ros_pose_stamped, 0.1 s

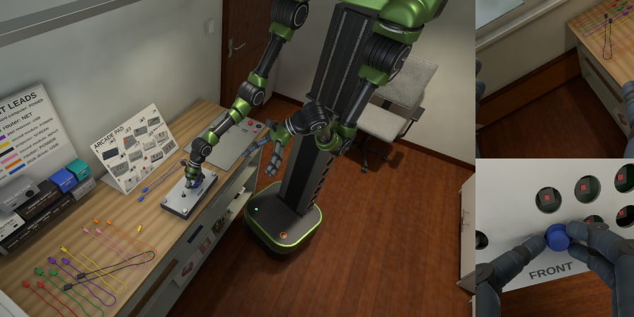R 620 -192 64, -7 -5 -100, -97 -22 8, 19, tips 0 -17 145, 12 19 147, -12 20 147. L 597 165 522, 85 5 -53, -16 -93 -34, 126, tips 0 75 145, 12 -75 147, -12 -74 146. Base. Camera 1092 573 1184, -49 -50 -72, -76 65 7
right_pose: {position: {x: 0.6204, y: -0.1921, z: 0.0638}, orientation: {x: 0.781, y: -0.623, z: -0.013, w: 0.040}}
right_gripper: {position: 0.0191}
right_thumb: {thumb_x: 0.0000, thumb_y: -0.0168, thumb_z: 0.1448}
right_index: {index_x: 0.0115, index_y: 0.0190, index_z: 0.1466}
right_middle: {middle_x: -0.0115, middle_y: 0.0196, middle_z: 0.1466}
left_pose: {position: {x: 0.5974, y: 0.1655, z: 0.5218}, orientation: {x: -0.860, y: 0.154, z: -0.474, w: 0.113}}
left_gripper: {position: 0.1261}
left_thumb: {thumb_x: 0.0000, thumb_y: 0.0751, thumb_z: 0.1453}
left_index: {index_x: 0.0115, index_y: -0.0745, index_z: 0.1466}
left_middle: {middle_x: -0.0115, middle_y: -0.0743, middle_z: 0.1461}
base: {forward: 0.0000, left: 0.0000, turn_left: 0.000}

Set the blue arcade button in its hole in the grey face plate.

right_pose: {position: {x: 0.6171, y: -0.1929, z: 0.0778}, orientation: {x: 0.781, y: -0.623, z: -0.018, w: 0.042}}
right_gripper: {position: 0.0209}
right_thumb: {thumb_x: 0.0000, thumb_y: -0.0175, thumb_z: 0.1448}
right_index: {index_x: 0.0115, index_y: 0.0195, index_z: 0.1465}
right_middle: {middle_x: -0.0115, middle_y: 0.0203, middle_z: 0.1465}
left_pose: {position: {x: 0.5971, y: 0.1654, z: 0.5220}, orientation: {x: -0.860, y: 0.154, z: -0.473, w: 0.113}}
left_thumb: {thumb_x: 0.0000, thumb_y: 0.0745, thumb_z: 0.1452}
left_index: {index_x: 0.0115, index_y: -0.0744, index_z: 0.1467}
left_middle: {middle_x: -0.0115, middle_y: -0.0743, middle_z: 0.1462}
base: {forward: 0.0001, left: 0.0000, turn_left: 0.000}
